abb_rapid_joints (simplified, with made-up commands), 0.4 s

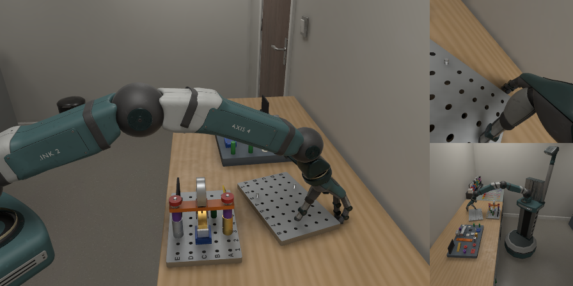R joints 42 64 51 39 0, 614 -477 26, -14 13 -98, 73 -66 -19, 96, tips 15 -12 123, 21 106 124, 4 106 125. Torso joints 620. Base. Camera -84 -661 596, 72 52 -46, 58 -81 -2
MoveAbsJ [41.9,63.9,51.2,38.8,0.0], v10, fine, tool0;
g_MoveTo 96.0;
Set_thumb [15.0,-12.1,123.1];
Set_index [21.2,105.7,124.2];
Set_middle [4.0,106.4,125.3];
Set_torso [619.5];
Set_base [0.0,0.0,0.0];

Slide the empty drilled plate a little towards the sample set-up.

MoveAbsJ [42.0,62.2,54.6,37.0,0.0], v40, fine, tool0;
Set_thumb [15.0,-12.0,123.1];
Set_index [21.2,105.6,124.3];
Set_middle [4.0,106.3,125.3];
